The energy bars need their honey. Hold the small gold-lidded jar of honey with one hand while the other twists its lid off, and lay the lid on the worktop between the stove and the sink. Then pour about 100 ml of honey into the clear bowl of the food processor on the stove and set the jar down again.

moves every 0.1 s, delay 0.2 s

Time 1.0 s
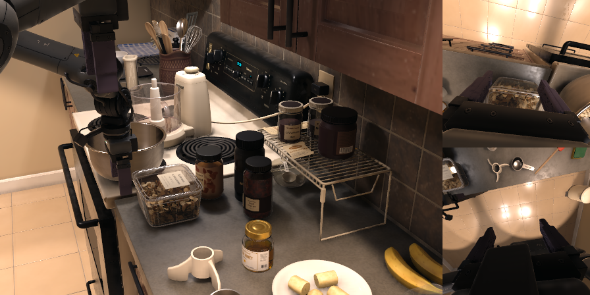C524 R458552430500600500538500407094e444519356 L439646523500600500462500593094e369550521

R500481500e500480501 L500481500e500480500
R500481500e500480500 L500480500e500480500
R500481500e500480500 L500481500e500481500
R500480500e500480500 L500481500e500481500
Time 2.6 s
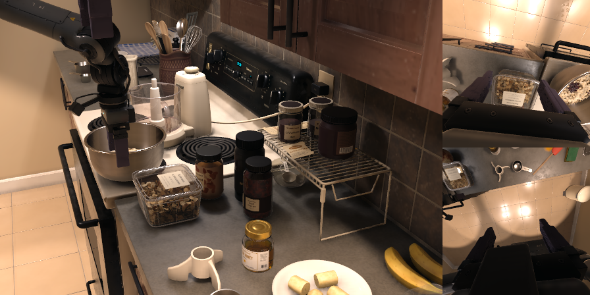C524 R458535431500600500538500407094e444499358 L438628524500600500462500593094e370530522

B508551500
B509557500
B509559500
B509558499
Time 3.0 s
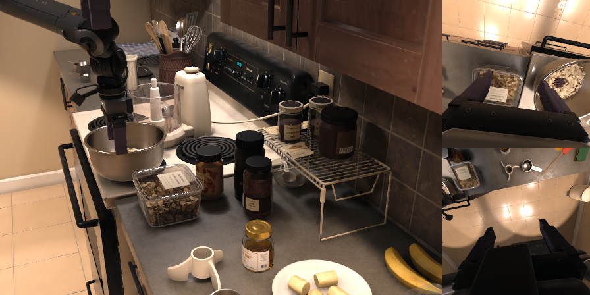C524 R453534450500600500538500407094e440499374 L434628543500600500462500593094e366529539

B509553499
B507546500
B505535500
B503522500
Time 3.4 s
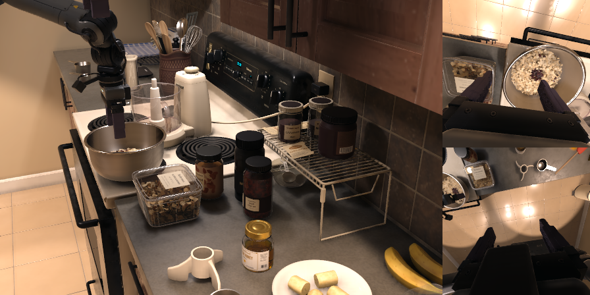C524 R447534474500600500538500407094e434499399 L428628568500600500462500593094e360530564

hold
hold
hold
hold
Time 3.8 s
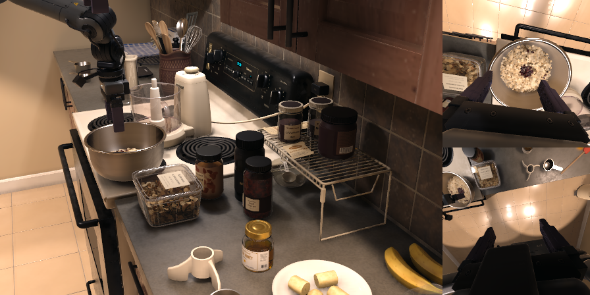C524 R445534482500600500538500407094e431499410 L426628576500600500462500593094e357530575

hold
hold
R500501500500504501486 L499500498499501496500
R500502500499509502500 L497500497497503490500
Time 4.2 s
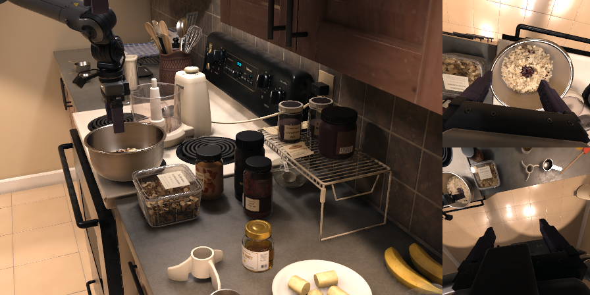C524 R445534482500600500538500407094e432499409 L426628575500600500462500593094e357530574

R499503499498517505500 L494500495496505483500
R499504499498523506500 L493499493494506477500e430541517
R500504499498524506500 L495499491495506478500
R501504499498522505500 L497500491497506482500
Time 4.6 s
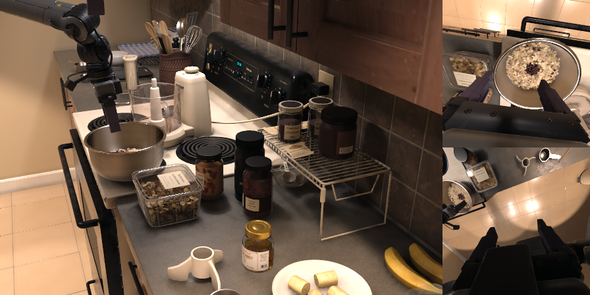C524 R445535482495600498519500402080e432499409 L424628574519598495469511594094e344535578

R502503499497520504500 L499500493498505485500
R500503499497519504500 L500500492498505486500
R500505499496523505500 L502500488499508484500e478592490
R502506499494532506500e498498494 L504500483501511478500e476590477
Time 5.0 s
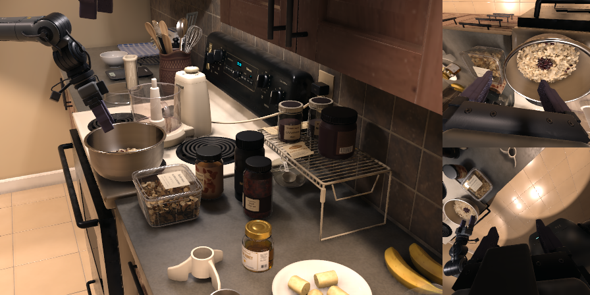C524 R445537481487599497486496401080e432498407 L423627570544589488481522596094e321560582

R503508498492539507500e498496493 L505500482505513475500
R503509498490542507500e499497492 L509499480510516475500
R504510498488543507500 L516499477514518477500e490546472
R505509499488544506500 L520499475518519479500e499535479
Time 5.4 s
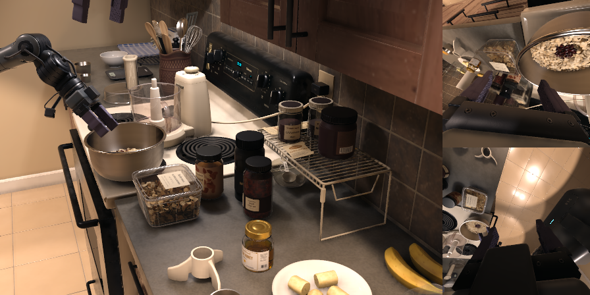C524 R446540481476597497440482422080e432498405 L425627563568571482507519598094e310598573

R506510499487544505500 L523499474520520481500
R506511498486543505500 L524501475521520483500
R506511498486543505500 L524500476523520484500
R506512498486543504500 L525501476524520485500
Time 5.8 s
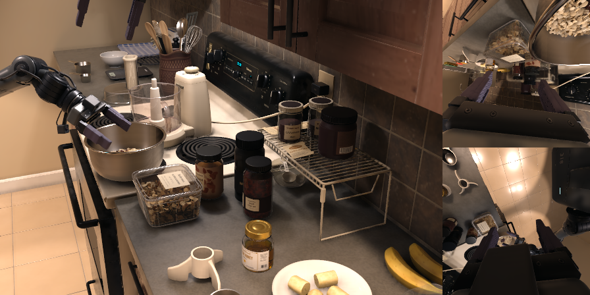C524 R448545480465594498408465481080e432497402 L435627552581554476537485592094e309613564

R507513498486543504500 L526501476524519485500
R508513497486543504500 L526501476524518485500
R508514497485543504500 L526502475524518485500
R508514497485543503500 L527502476524518485500
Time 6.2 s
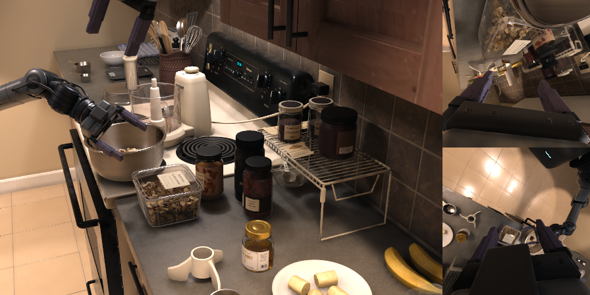C524 R451550479458591503421462549080e433497398 L446627541584545470553445565094e315616565

R509515496485543503500 L527502477525518484500
R510515495485543502500 L527503476525517484500
R511517494485543502500 L527503475525516484500
R512517494485543501500 L527503475525516483500
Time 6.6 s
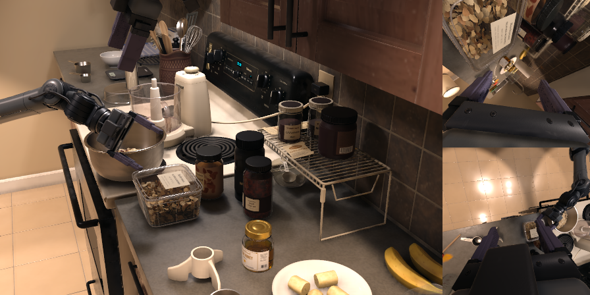C524 R455557477458590510472477593080e433496394 L458628531584538462549416524094e326620566

R513518493485544501500e506503494 L527504476525516483500
R514518491485544500500e511506495 L527505476525515483500
R515518489485543499500e512508496 L528505476525515483500
R516519489485543499500e510507497 L528507476526515483500
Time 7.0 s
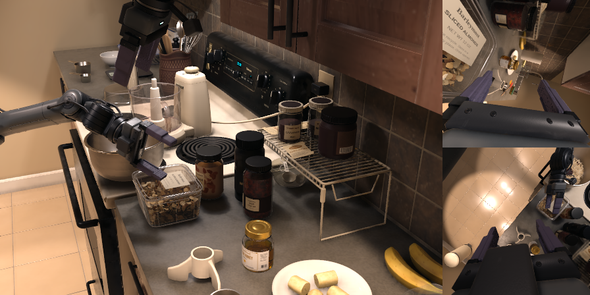C524 R461565475465592515538499593080e435497391 L471630520583533455527406479094e340625564

R516519488486544499500 L528509476526514483500
R516519487487544498500 L527512476526514483500
R517519487487544497500 L527514476526514483500
R517519487488545497500e507506500 L528516476525514483500
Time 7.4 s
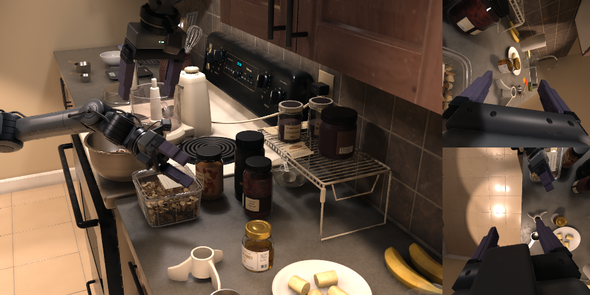C524 R468573470477596514587514547080e440500389 L483634509580531449495419442094e354627561

R517519486489545496500e507506500 L528517476525514483500
R517519485490544496500e509507501 L528518476526513482500
R516517487491542496500e509507502 L528518477526513482500
R514514488493536496500e507506503 L526518478525513483500
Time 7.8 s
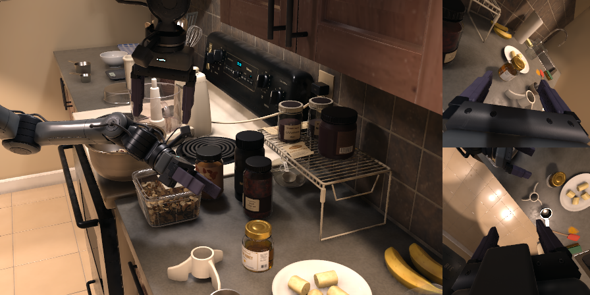C524 R475582463490599508597511479080e444503388 L496641499577532445462452421094e368626557

R511511491495529496500 L523516481522511485500
R507508494497520497500 L516512486516508489500
R503505496498511498500 L509507493510504494500
L503503497504502497500
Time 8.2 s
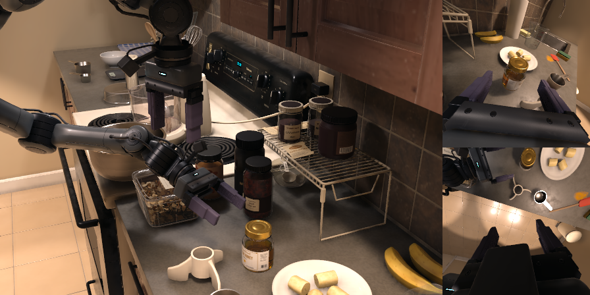C524 R481587459499600501575502433080e447506389 L507648490574533442441493420094e382624552

hold
R500500500500500500500
hold
L501501500
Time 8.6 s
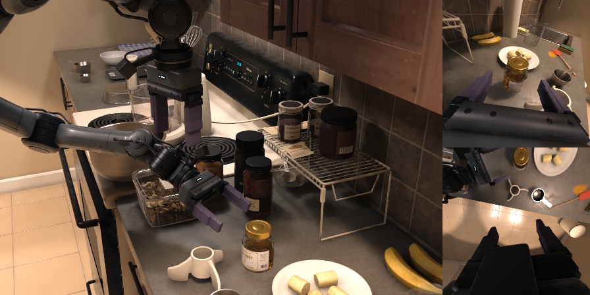C524 R482588458500600500570500429080e448507390 L509650488574534442438500421094e385623551

L503503498
L507507494
L513513489
L518517485501499501500
L522518482
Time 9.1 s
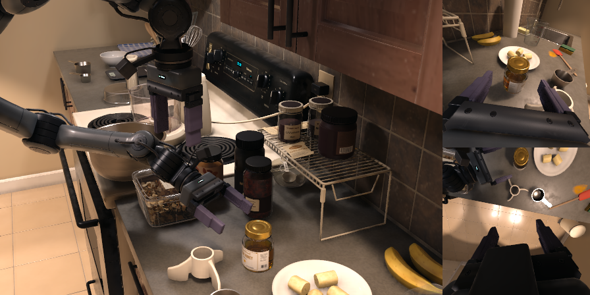C524 R482588458500600500570500429080e448507390 L510651487574534442438500421094e386623549

L523516482
L519513484
L516508488
L511506491
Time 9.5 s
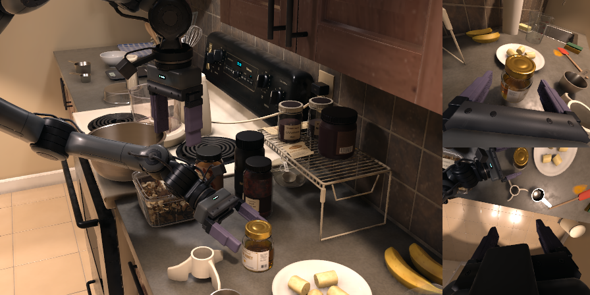C524 R482588458500600500570500429080e448507390 L519659480574535443439500421094e395623539

L507504494500500500500
hold
L501500500
L500500500500500500460
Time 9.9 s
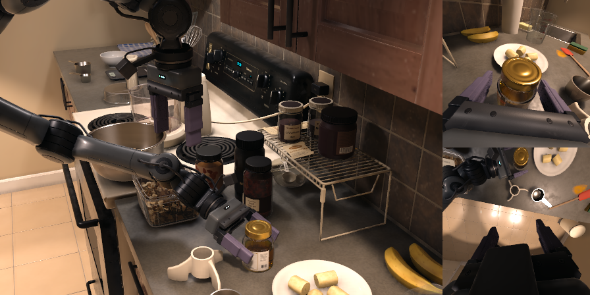C524 R482588458500600500570500429080e448507390 L525662476574535443439500421094e401622533

L500500500500500500460
L500500500500500500460
hold
hold
L500500500500500500460
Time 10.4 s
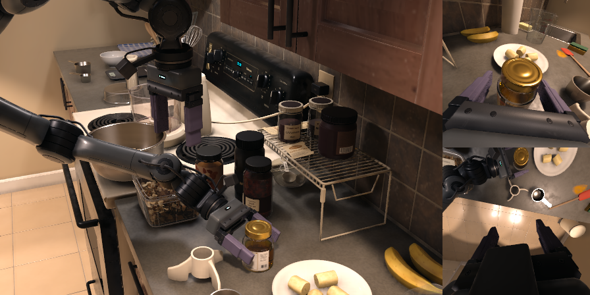C524 R482588458500600500570500429080e448507390 L525662476574535443439500421087e401621533

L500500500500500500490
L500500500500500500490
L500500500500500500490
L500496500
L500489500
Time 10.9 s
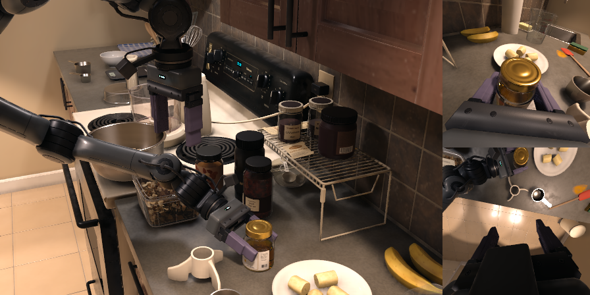C524 R482588458500600500570500429080e448507390 L525662476574535443439500421069e401621533

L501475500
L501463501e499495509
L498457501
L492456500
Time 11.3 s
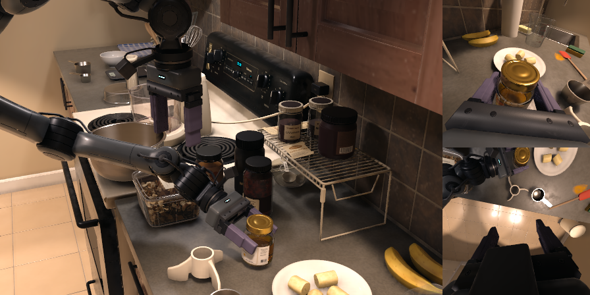C524 R482588458500600500570500429080e448507390 L525654476574534443439500421070e401620535

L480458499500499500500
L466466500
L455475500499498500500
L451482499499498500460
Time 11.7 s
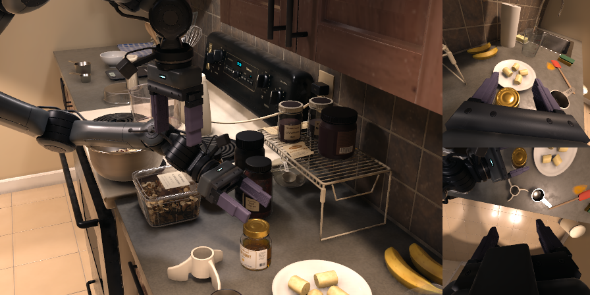C524 R482588458500600500570500429080e448507390 L519636476575535444440500420063e398618542

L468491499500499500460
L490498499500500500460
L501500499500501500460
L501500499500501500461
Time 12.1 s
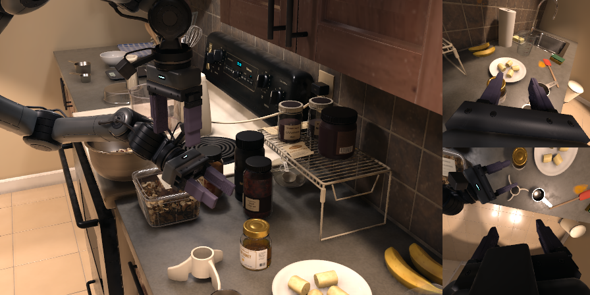C524 R481588458500600500570500429080e448507390 L502629476576535446442500418046e386621551

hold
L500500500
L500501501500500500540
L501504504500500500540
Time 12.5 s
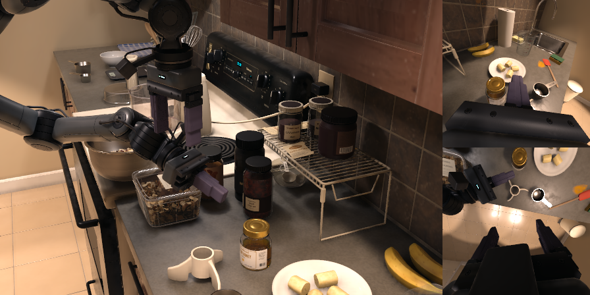C524 R482588458500600500570500429080e448507390 L503629475576535445441500419000e386621551

L502509507500500500540
L503515511500499500540
L504519514500499500540
L505521516500499500540
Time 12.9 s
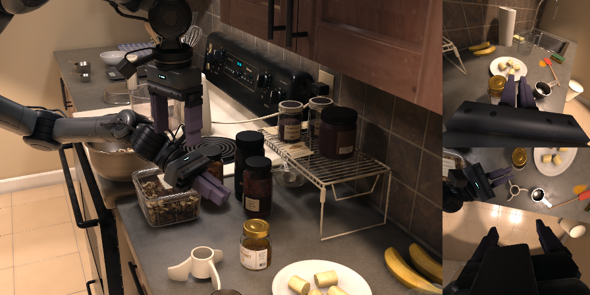C524 R482588458500600500570500429080e448507390 L503632477576535445442500419018e386621551

L506522516500499500540
L506522515500500500540
L507522513
L511525506
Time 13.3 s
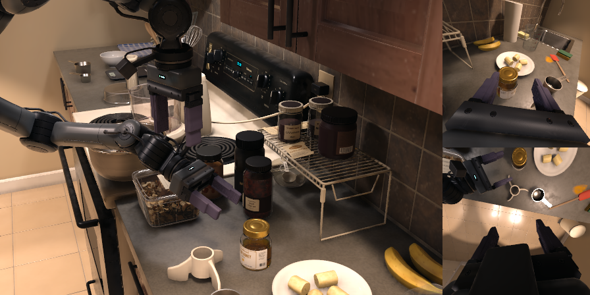C524 R482588458500600500570500429080e448507390 L506641484577535446443500418076e383623552

L515528497500499500500
L521527489
L525526483
L525519482
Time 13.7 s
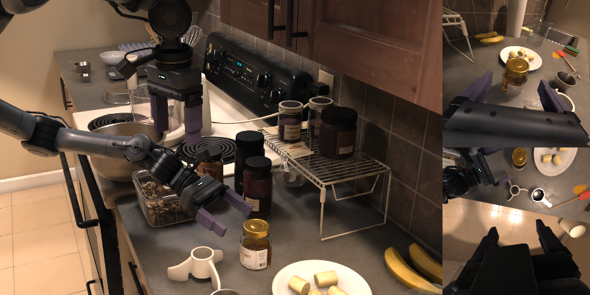C524 R482588458500600500570500429080e448507390 L511653486577535446443500418094e385624548

L521513484
L516509489
L511506493
L506503496
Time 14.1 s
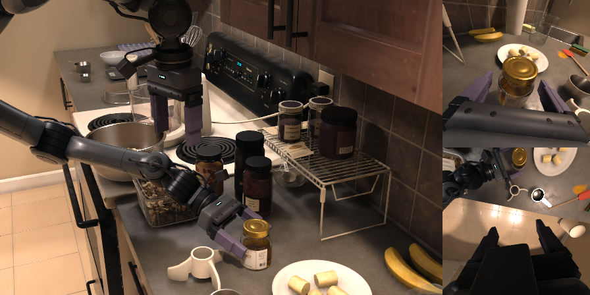C524 R482588458500600500570500429080e448507390 L522661478577534446443500418094e395624537

hold
hold
L500500500500500500460
L500500500500500500460
L500499500500500500460
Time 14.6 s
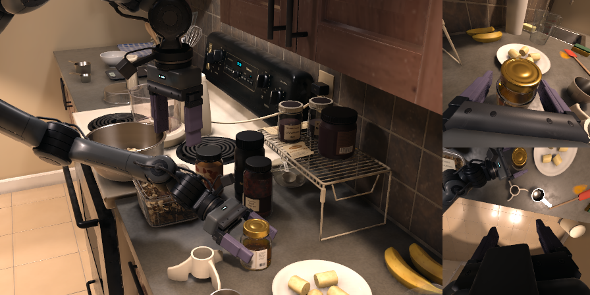C524 R482588458500600500570500429080e448507390 L524662477577535447443500418094e398623534

hold
L500500500500500500460
L500500500500500500460
L500500500500500500490
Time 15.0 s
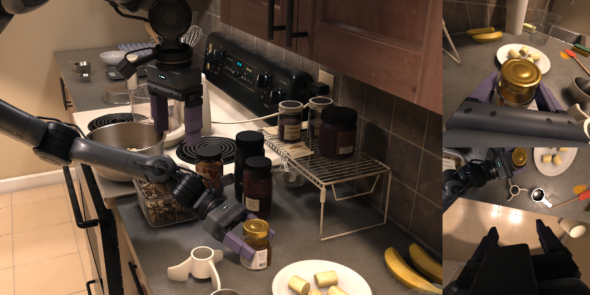C524 R482588458500600500570500429080e448507390 L524662477577535446443500418069e398623534

L500500500500500500490
L500500500500500500490
L500495500
L500488500
L501473501
L501461501
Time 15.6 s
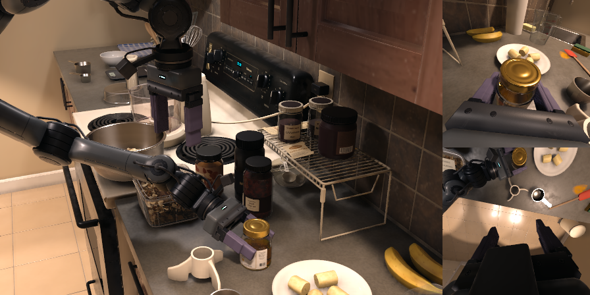C524 R482588458500600500570500429080e448507390 L524661477577535447443500418069e398623534

L497455500e499493511
L492453500
L479458498
L466465499
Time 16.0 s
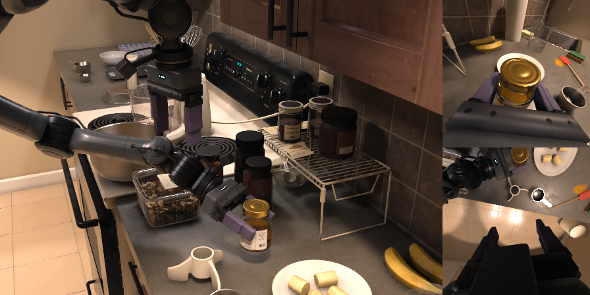C524 R482588458500600500570500429080e448507390 L523647477577535447443500418069e398621539

L454475499
L449482498
L448485498499499500500
L448485498
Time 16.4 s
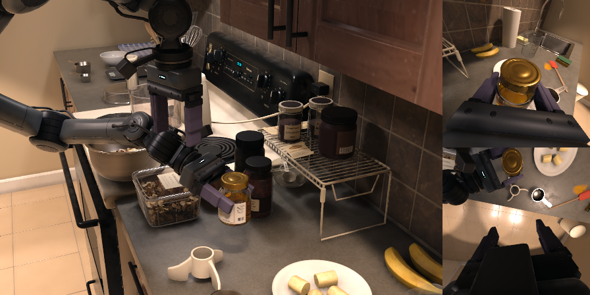C524 R482588458500600500570500429080e448507390 L509631477577535447443500418069e390621548

L452486497
L459489498
L471492499
L482495499e488503504
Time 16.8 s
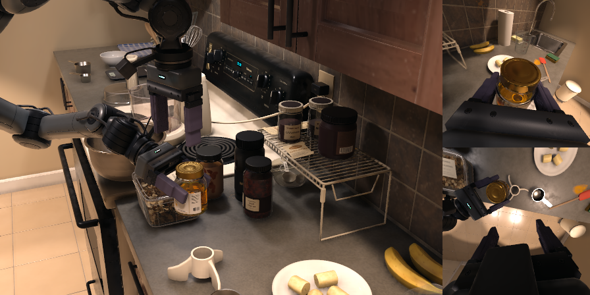C524 R482588458500600500570500429080e448507390 L487625476578535448444500417069e375622557

L492497499e494504500
Le498501500
hold
hold
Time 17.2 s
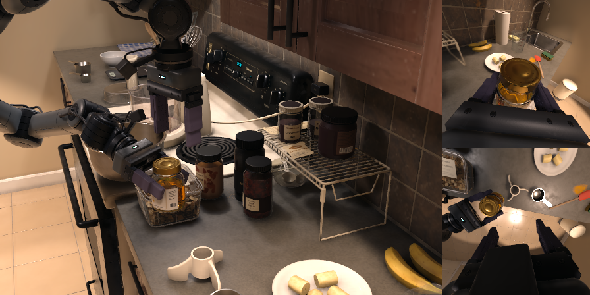C524 R482588458500600500570500429080e448507390 L477622475578535447444500417069e369623560

R498504506
R495509513
R491516525
R487522534
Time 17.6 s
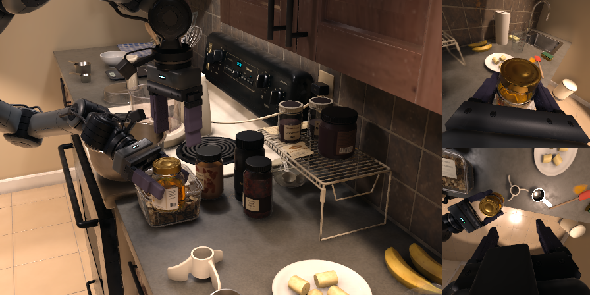C524 R481589459500600500570500429080e448507390 L477622475578535447444500417069e369623560

R486527536
R488528532e505514528
R492530521e506514520
R497530510e509514510
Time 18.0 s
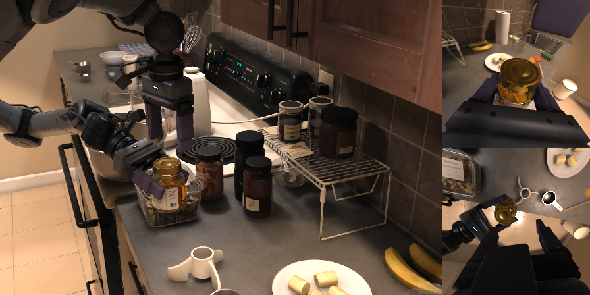C524 R476598472500600500570500429080e452512401 L477622475578535448444500417069e369623560

R499525503
R500518500500500500460
R500510500500500500460
R500503500500500500460 L500499500
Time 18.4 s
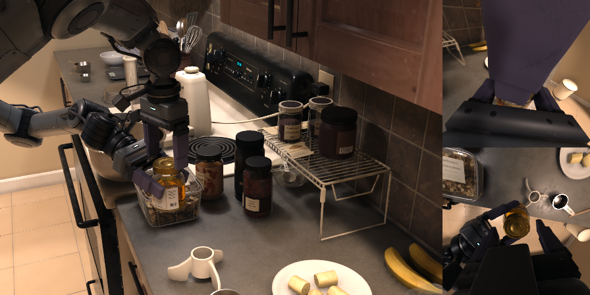C524 R474611478500600500570500429080e455518407 L477622475578535447444500417069e370623560

hold
R500499500500500500460
R500500500500500500460
R500500500500499500490
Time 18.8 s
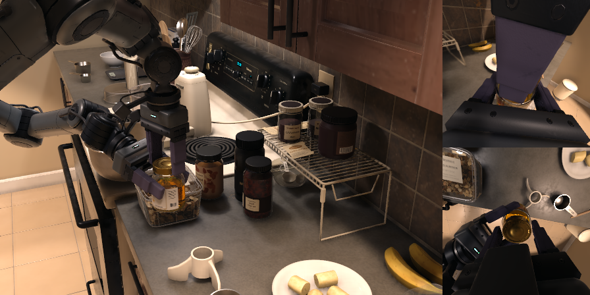C524 R474613478500600500570500429058e455519408 L477622475578535447444500417069e369623560

R500500500500492500490
R500500500500483500490
R500500499500470500500e493492501
R500500500500456500500
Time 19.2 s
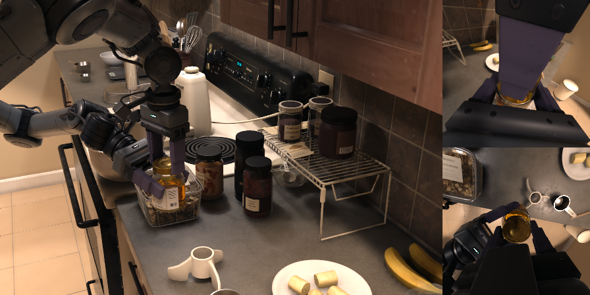C524 R474613478500600500571500430057e455519408 L477622475578535448445500417069e369623560

R500499500500447500500
R500499500500443500500e487486505
R501499500500444500500e491491503 L500499500500502499500
R501499500500445499500
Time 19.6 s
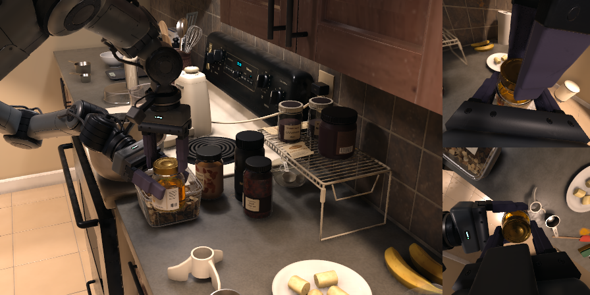C524 R474613478500600500598500480057e452516409 L477623475578535449445500416069e369623560

R500500500500445500500e498498500
R501499500500445500500e503501498
R501499500500445500500
R501499500500445500500e498499500
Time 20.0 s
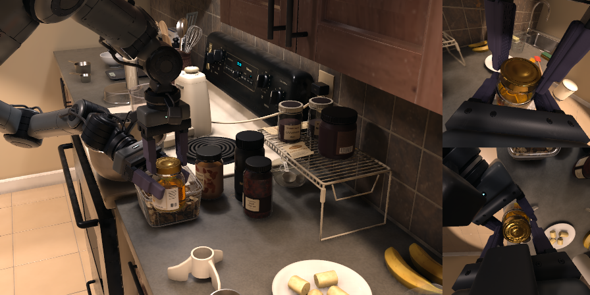C524 R474613478500600500580500560057e449513410 L477623475578534447444500417069e369623560

R501499500500445500500e502502498 L499499500
R501499500501445500500
R501499500501446499500e498498500
R501499500500446499500e502502499
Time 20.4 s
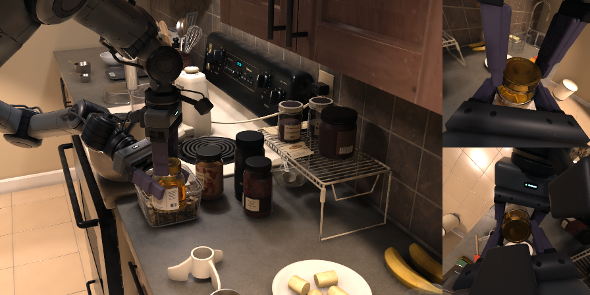C524 R473613478499600500509500600057e450513410 L477623475578534447444500417069e369623560

R501499501500445500500
R501499501501445500500e498498500
R501499500501445499500e502501498
R501499500501445500500e503502498
